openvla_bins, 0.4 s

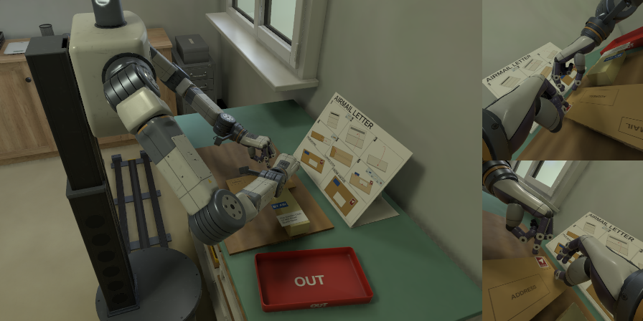R 153 39 1268, 20 35 92, 39 -88 25, 20, tips 15 29 125, 24 64 126, 7 64 126, -10 40 66, -21 39 59. L 100 17 1308, 46 85 26, -77 23 60, 0, tips 21 -44 80, 18 -46 124, 7 -44 74, -10 -40 66, -23 -38 59. Base. Camera 854, 2 -80 -60

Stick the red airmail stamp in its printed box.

131 134 126 117 159 154 53 128 128 128 128 128 128 128 128 128 128 128 128 128 128 128 131 125 128 122 178 152 0 128 128 128 128 128 128 128 128 128 128 128 128 128 128 128 128 128 128
